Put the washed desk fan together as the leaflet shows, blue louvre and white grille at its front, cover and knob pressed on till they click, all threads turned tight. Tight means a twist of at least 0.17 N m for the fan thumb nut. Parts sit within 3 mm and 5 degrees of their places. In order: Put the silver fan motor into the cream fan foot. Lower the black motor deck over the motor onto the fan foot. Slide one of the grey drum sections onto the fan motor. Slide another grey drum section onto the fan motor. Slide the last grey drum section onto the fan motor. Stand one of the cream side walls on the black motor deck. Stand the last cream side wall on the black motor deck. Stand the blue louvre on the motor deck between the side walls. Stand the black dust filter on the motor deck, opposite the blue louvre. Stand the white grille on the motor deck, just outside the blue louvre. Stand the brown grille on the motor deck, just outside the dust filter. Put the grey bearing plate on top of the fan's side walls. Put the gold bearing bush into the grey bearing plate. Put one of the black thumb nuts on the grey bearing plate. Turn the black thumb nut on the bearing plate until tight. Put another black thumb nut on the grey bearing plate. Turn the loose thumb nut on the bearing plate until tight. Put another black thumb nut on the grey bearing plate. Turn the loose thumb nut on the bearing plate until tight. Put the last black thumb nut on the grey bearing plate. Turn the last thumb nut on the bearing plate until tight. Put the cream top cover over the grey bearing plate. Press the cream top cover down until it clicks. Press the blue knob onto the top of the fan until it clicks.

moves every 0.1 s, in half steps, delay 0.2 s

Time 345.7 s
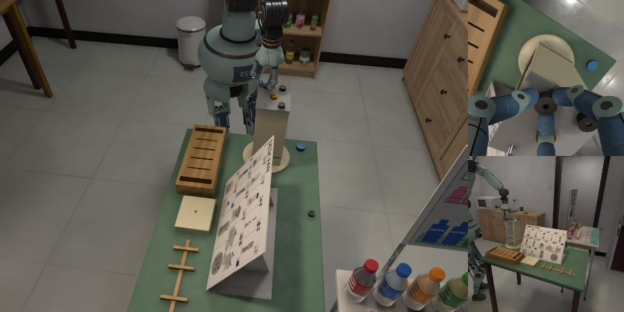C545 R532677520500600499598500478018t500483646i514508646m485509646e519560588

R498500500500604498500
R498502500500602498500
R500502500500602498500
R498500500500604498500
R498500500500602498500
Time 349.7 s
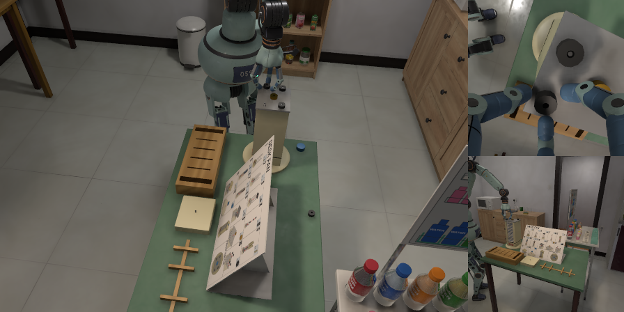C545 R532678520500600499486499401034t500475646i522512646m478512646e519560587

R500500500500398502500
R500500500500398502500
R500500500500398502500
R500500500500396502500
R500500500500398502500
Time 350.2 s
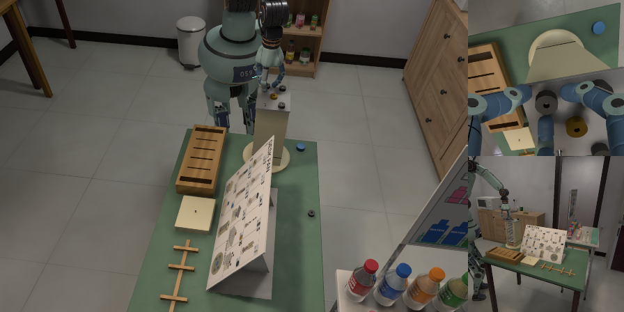C545 R532678520500600499574500433034t500475646i522512646m478512646e519560587

R500500500500398502500
R500500500500398502500
R500500500500396502500
R500500500500398502500
R500500500500398502500
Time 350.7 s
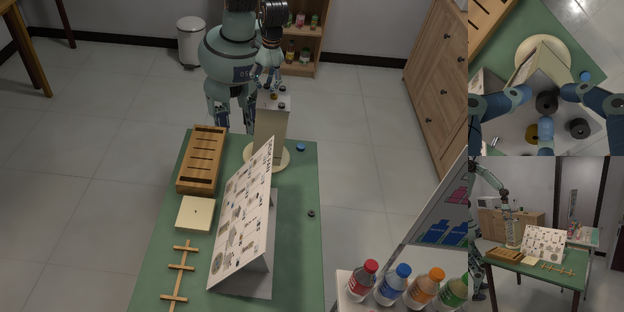C545 R532678520500600499594501533034t500475646i522512646m478512646e519560587

R500500500500396502500
R500500500500396500500
R500500500500398500500
R500500500500404502500
R500500500500440502500
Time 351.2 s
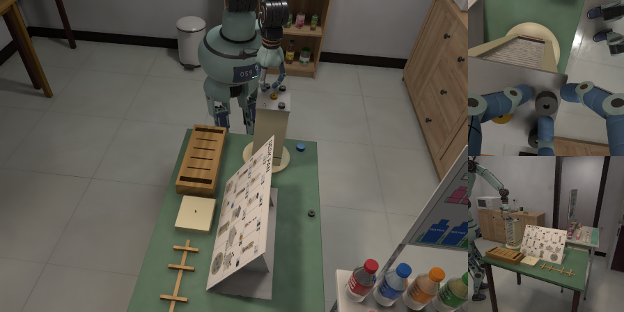C545 R532678520500600499534501594034t500475646i522512646m478512646e519560587

R500500500500478500500
hold
hold
Rt500505500i495498500m504498500
R500500500500502500500i492496500
R500500500500504500500i496498500
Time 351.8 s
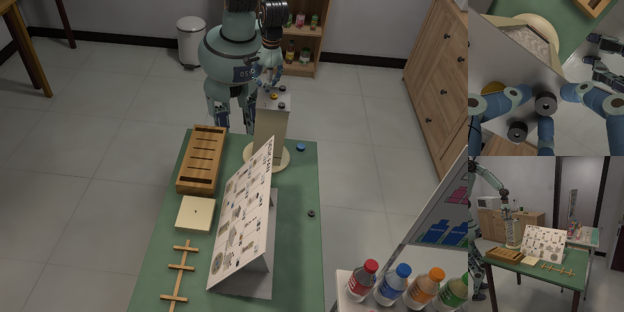C545 R532678520500600499498501600034t500475646i522512646m478512646e519561587

R500500500500504500500t500505500i496498500m504498500
R500500500500506500500i497498500m504498500
R500500500500514500500m504498500
R500500500500528500500t500501499i498499499m502499499
R500500500500560500500t500505498i494497497m506496497
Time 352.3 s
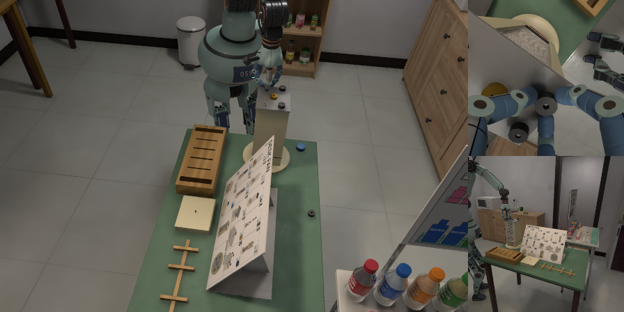C545 R532678520500600499503501600021t500482647i516509647m483510647e519561587

R500502500500592498500t500506497i492496496m507495496
R500500500500606498500t500507497i491497496m507494496
R500500500500610498500i490497495m508493495
R500500500500610498500t500507497i489497495m509492495
R500500500500610498500t500508496i488496494
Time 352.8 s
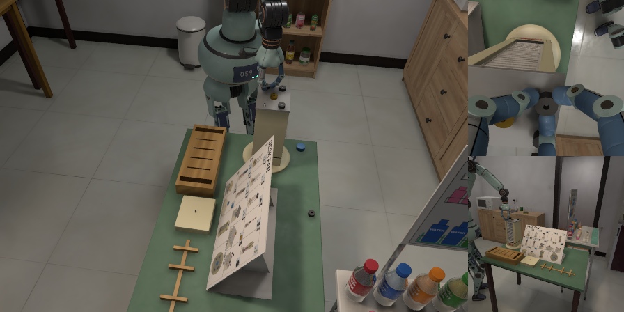C545 R532678520500600499561501579018t500483646i515507646m485510646e519560587

R500500500500608500500
R500498498500608500500i488497495m509492495
R500498498500608498500t500507497
R500498498500610498500
R500500498500608498500
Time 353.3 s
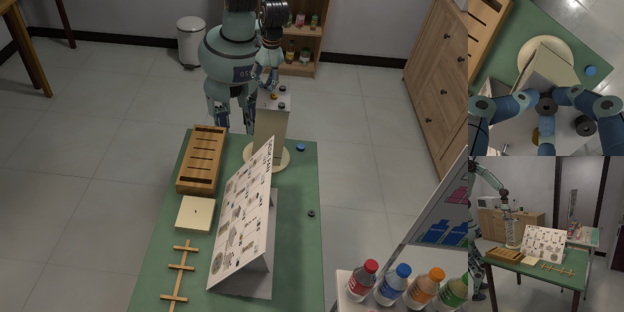C545 R532678520499600499597501477018t500484646i515507646m485510646e519560587

R500500498500608498500
R500498500500608498500
R498498500500610498500
R498500498500610498500m508491494
R498498500500610498500
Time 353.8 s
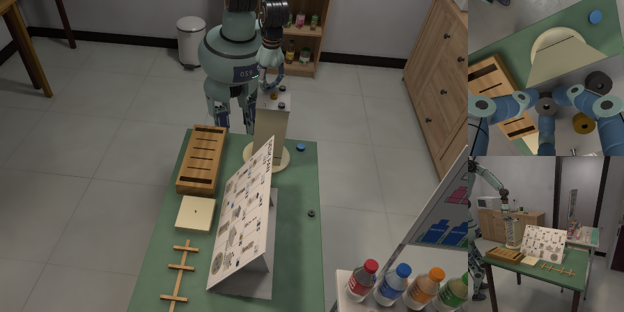C545 R532678520500600499531500405018t500484646i515507646m485510646e519560587

R498498500500610498500
R498500500500610498500i487498494
R498498500500610500500
R498498500500608500500
R498498502500608498500
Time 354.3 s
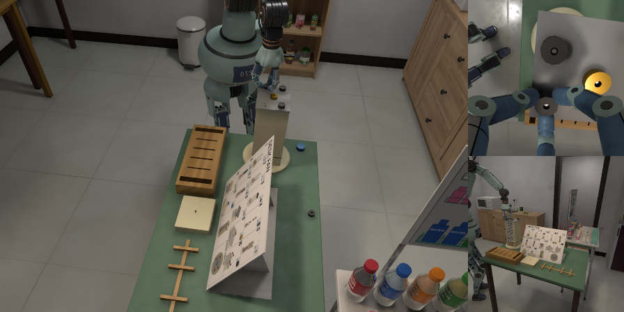C545 R532678520500600499441499419018t500483646i515507646m485509645e519560587

R498498502500608498500
R498498502500608498500
R498498502500610498500
R500498502500610498500
R500498502502610498500
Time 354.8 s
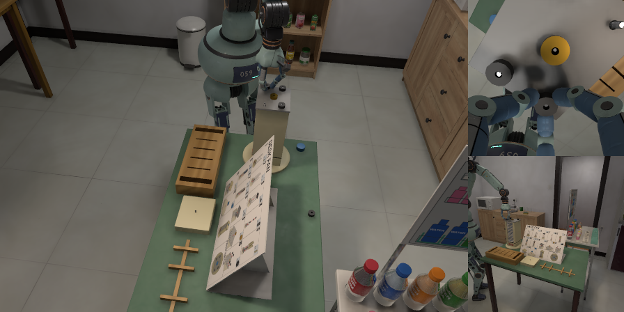C545 R532678520500600499402500518018t500483646i514508646m484509646e519560587

R500498502502610498500
R500498502500602498500
R503498504500562500500
R502498502500522500500i489496494
R502498502500504500500
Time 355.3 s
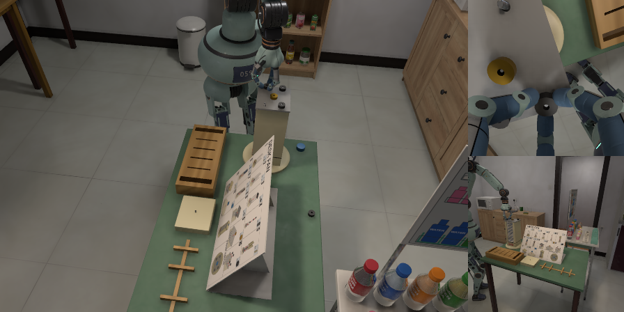C545 R532678520500600499454501589018t500483646i514508646m484508646e519560587

hold
hold
R500500500500500500500m509493495
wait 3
R502498502500494500500t500507497i491497496m508494496
R502496502500484500500t500503499i496499499m504498499
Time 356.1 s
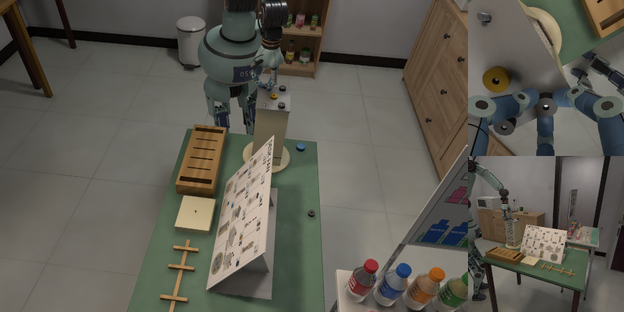C545 R532678520500600499464501593018t500483646i514508645m484508645e519560587

R502498502500450500500t500499500i501500500m499500500
R502498502500416502500t500497500i502501500m498501500
R500498502500400502500t500495500i504502500m496502500
R500498502500396502500t500493500i506502500m494505500
R500500500500396502500i506502500m497503500
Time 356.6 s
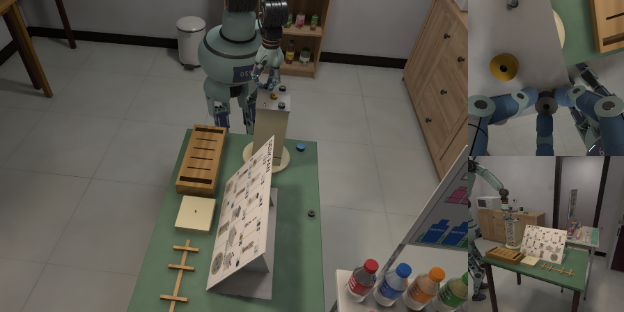C545 R532678520500600499426501567022t500481646i516510646m482509646e519560587

R500500500500396502500
R500500500500398502500i502501500
R498500502500398500500
R498500500500396500500m500501500
R500500500498396502500
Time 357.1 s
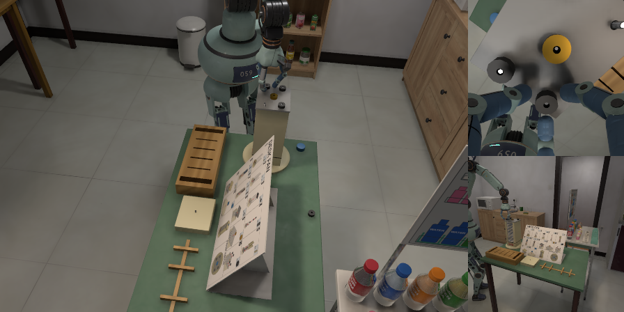C545 R532677520500600499403500476034t500475646i522512646m478512646e519560588

R502500500498396502500
R500500500500398502500
R500500500500398502500
R500500500500398502500
R500500500500398502500
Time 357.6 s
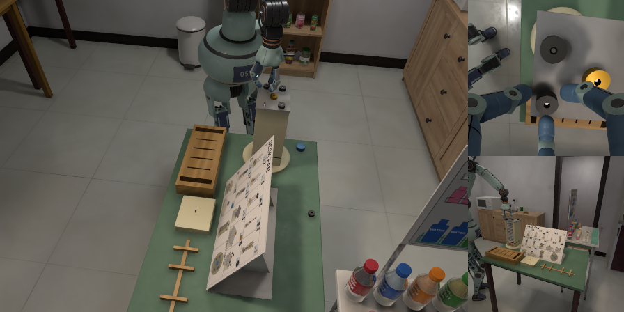C545 R532677520500600499457499410034t500475646i522512646m478513646e519560588

R500500500500398502500
R500500500500396502500
R500500500500396502500
R500500500500398502500
R500500500500396502500
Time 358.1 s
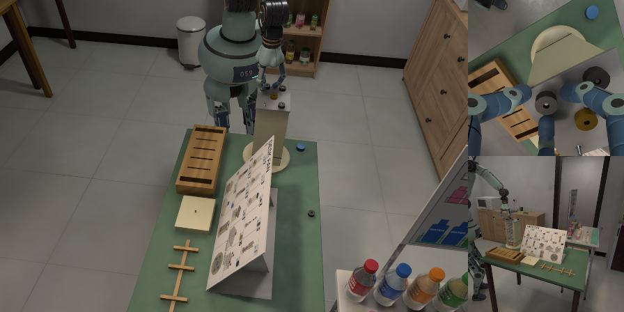C545 R532677520500600499559499419034t500475646i522512646m478513646e519560588

R500500500500396502500
R500500500500396502500
R500500500500398500500
R500500500498396500500
R500500500498398502500
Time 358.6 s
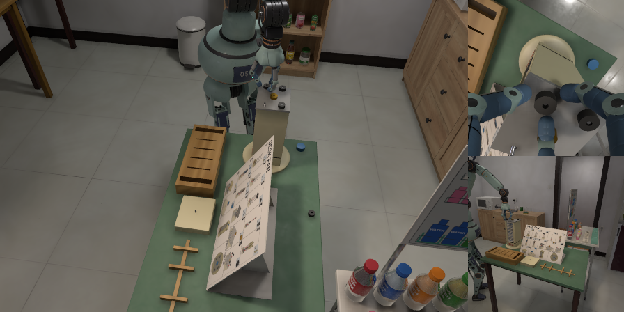C545 R532677520500600499600500494034t500475646i522512646m478513646e519560588

R500500500498396502500
R500500500500398502500
R500500500500398502500
R500500500500398502500
R500500500498404502500
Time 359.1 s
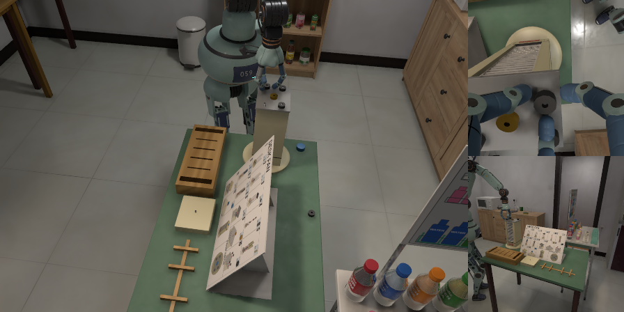C545 R532677520500600499560501580034t500475646i522512646m478513646e519560588

R500500500498440500500
R500500500500480500500
hold
hold
Rt500509500i492496500m508495500
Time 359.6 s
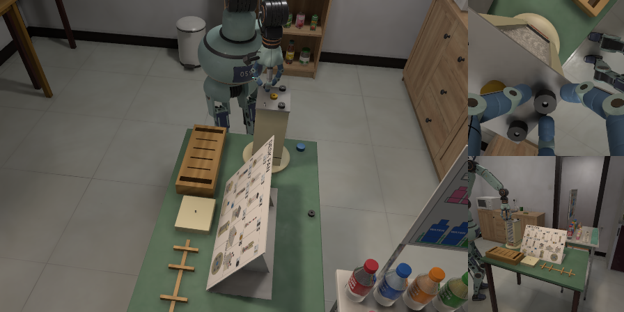C545 R532677520500600499499501600034t500475646i522512646m478513646e519560588

R500500500500502500500t500503499i496498499m503498499
Rt500503500i497499500m502498500
R500500500500504500500t500504500i496498500m503498500
R500500500500510500500t500503501i497498501m502498501
R500500500500520500500t500504501m503498501
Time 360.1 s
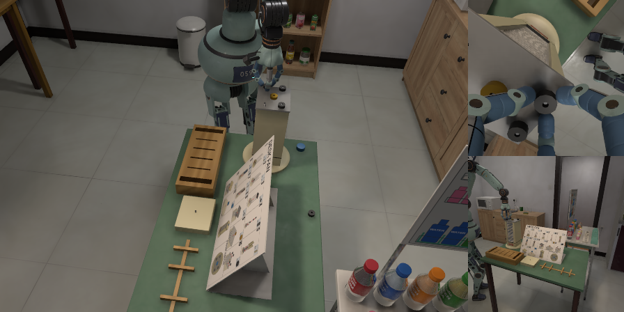C545 R532678520500600499501501600025t500480646i517510646m482510646e519560588

R500500500500544500500t500501499i499499499m501500499
R500500500500578498500t500505498i494497497m505497497
R500500500500602498500t500508495i489495494m509494494
R498500500502608498500t500510496i488494494m510493495
R500500500502608498500t500509496m510493495
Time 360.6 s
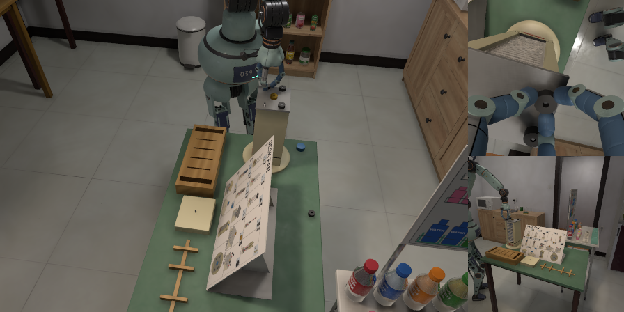C545 R532678520500600499554501584019t500482646i515508646m485509646e519560588

R500498500500608498500
R500498500500608498500
R498500500500610498500
R498500500502610498500
R498498500502610498500
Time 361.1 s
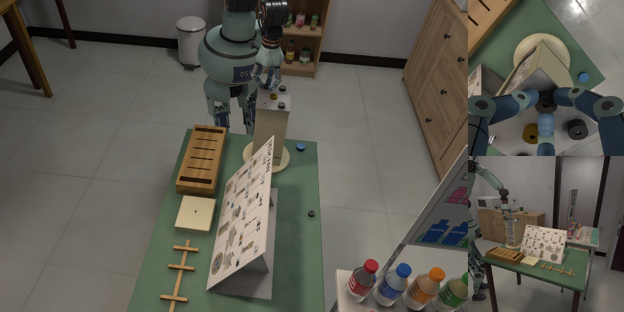C545 R532678520500600499600500498018t500483646i515509646m485509646e519560588

R498498500500608498500
R500498500500608498500
R500500500500608498500
R498500500500608498500
R498498502502610498500
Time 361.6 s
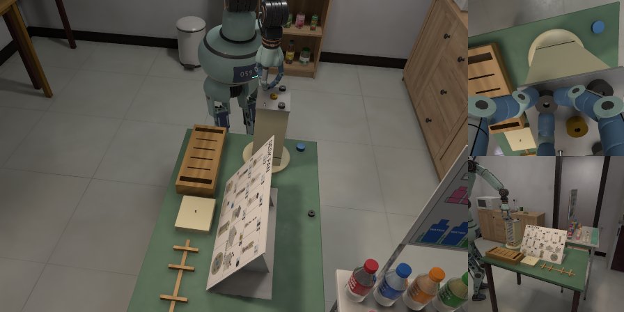C545 R532678520500600499550499413018t500483646i515508646m485509646e519560587

R498498502502608498500
R500500500500610498500
R500498502500610498500
R500498502500610498500
R500500500500608498500
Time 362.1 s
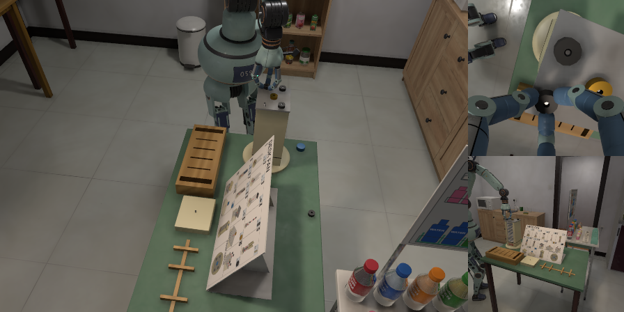C545 R532678520500600499460499409018t500483646i515508646m486509646e519560587

R500498500500608498500i487494493m508494495
R500498500502608498500
R500498500502610498500
R500498502500608498500
R500498502500610498500
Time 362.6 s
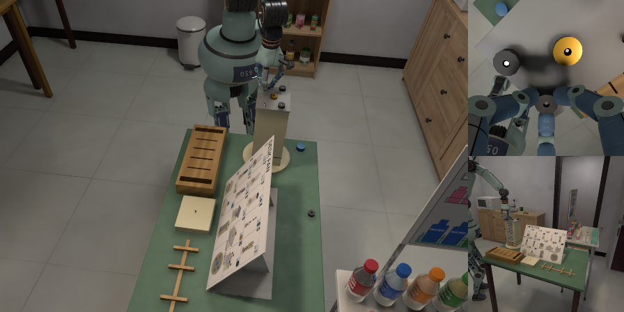C545 R532678520500600500400500498018t500483646i515508646m485509645e519560587

R500498500500608498500
R500498500500608498500
R500498502500608498500
R500498500502584500500
R500498500502540500500
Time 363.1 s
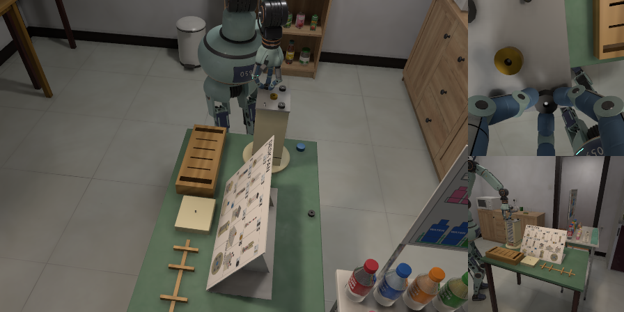C545 R532678520501600498446502584018t500483646i515508646m485508645e519560588

R500498502500510500500i488495494
hold
hold
R500498500500496500500t500504498i494497497m505497498
R500498500500486500500t500499500i500499500m501500500
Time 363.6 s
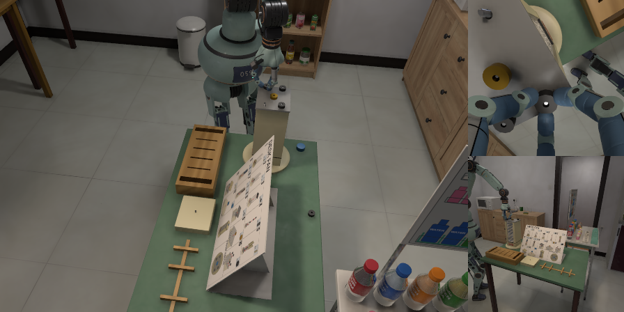C545 R532678520500600499463501593018t500483646i515508646m485508645e519560588

R500498500500450500500t500498500i502501500m498501500
R498498500498416502500t500496500i504502500m496502500
R498500500498400502500t500494500i506503500m494504500
R500502500500398502500t500494500
R500502498500396502500
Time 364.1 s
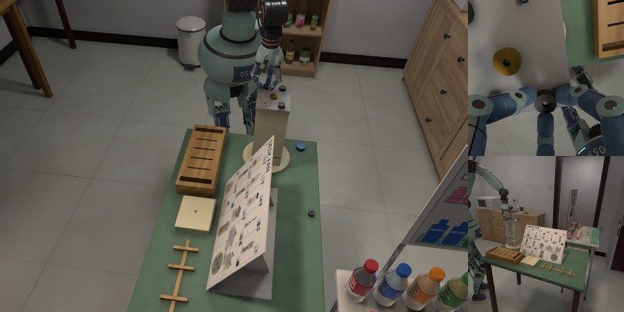C545 R532677520500600498426501567024t500480646i517510646m483510646e519560588

R498500498498398502500
R498500500498398502500
R500500500500398502500
R500500498500396502500
R500500498500396502500
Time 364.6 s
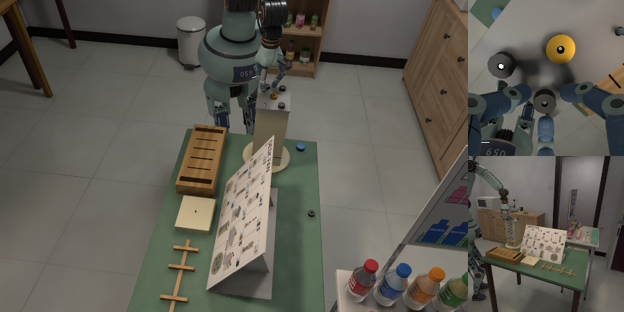C545 R532678520500600498403500476034t500474646i522513646m478512646e519560588

R500500500500396502500
R500500502500398500500
R500500500500398500500
R500500500498398502500
R500500500498398502500
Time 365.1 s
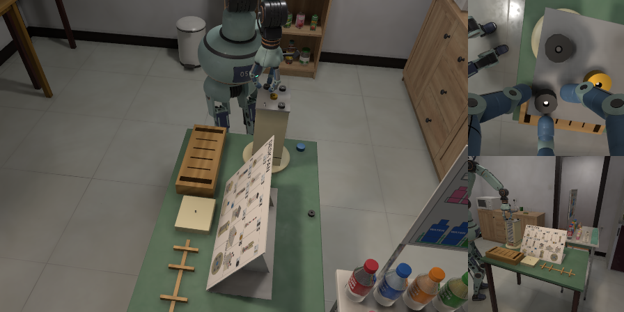C545 R532678520501600499466499406035t500474646i522513646m478512646e519560587

R500500500498398502500
R500500500500398502500
R500500500500396502500
R500500500498396502500
R500500500498398502500
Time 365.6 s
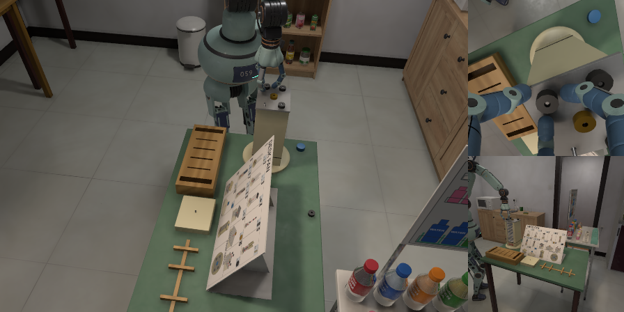C545 R532678520501600499567499425035t500474646i522513646m478512646e519560587

R500500500500398502500
R500500500500398502500
R500500500498398502500
R500500500498398502500
R500500500498398502500
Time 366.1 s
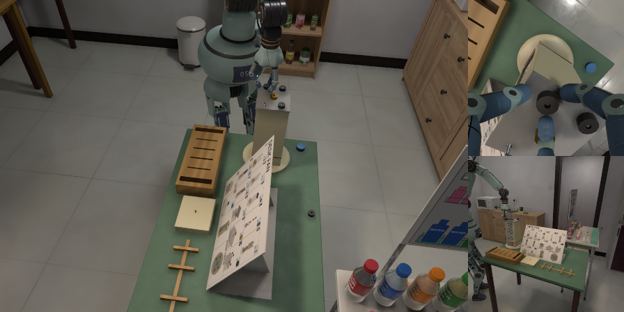C545 R532678520501600499599500513035t500474646i522513646m478512646e519560588

R500500500500396502500
R500500500500396502500
R500500500498396502500
R500500500498398502500
R500500500498406502500
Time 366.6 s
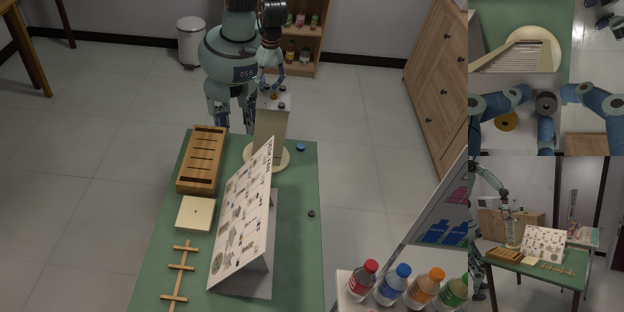C545 R532678520500600499545501590035t500474646i522513646m478512646e519560587

R500500500500442500500
R500500500500478500500
hold
hold
Rt500505500i496498500m504498500
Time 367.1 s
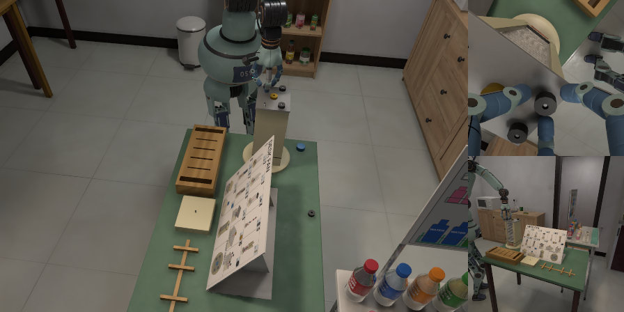C545 R532678520500600499500501600035t500474646i522513646m478512646e519560587

R500500500500502500500t500510500m508496500
Rt500504500i496498500
R500500500500504500500t500505500i496498500m503498500
R500500500500506500500i496498500m499500500
R500500500500514500500t500501500i499499500m501499500
R500500500500530500500t500503499i496498498m506496498
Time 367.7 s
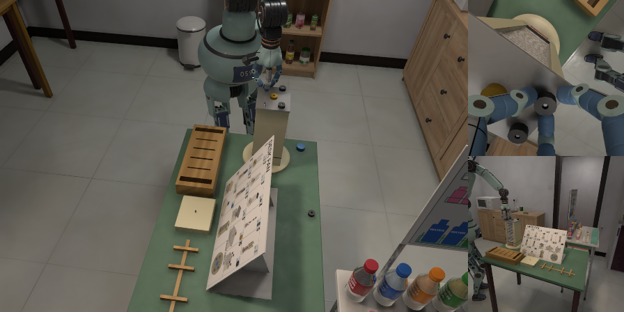C545 R532678520500600499502501600022t500482647i517510647m483510647e519560588

R500500500500562498500t500503498i496498497m507496497
R500500500502592498500t500505498i495497498m507495497
R498500498502606498500
R498498498500608498500t500506498i494497498m508494497
R498498500500608498500i492496496m509492495
